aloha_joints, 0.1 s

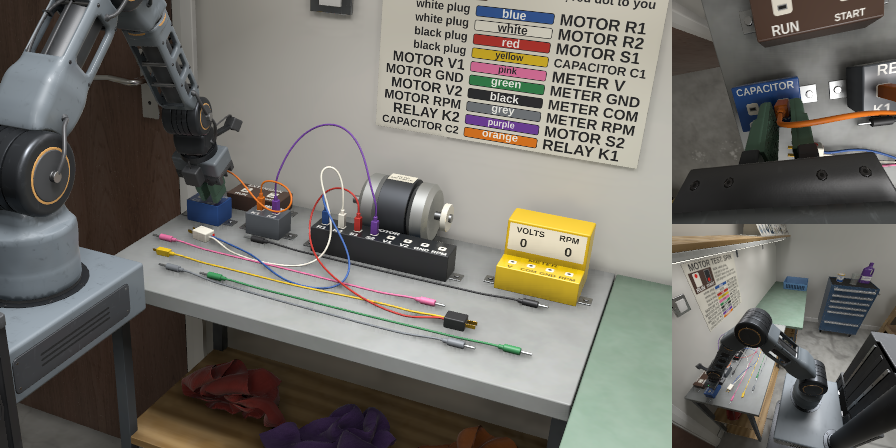R joints -3 38 110 -7 8 9, 567 19 867, 41 0 -91, 0 -100 0, 16. Torso joints 517. Base. Camera -733 -807 1492, 84 36 -41, 41 -91 3
[-0.044, 0.666, 1.917, -0.125, 0.141, 0.163, 0.17, 0.517, 0.000, 0.000, 0.000]

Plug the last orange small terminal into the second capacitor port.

[-0.044, 0.665, 1.919, -0.125, 0.140, 0.163, 0.27, 0.517, 0.000, 0.000, 0.000]
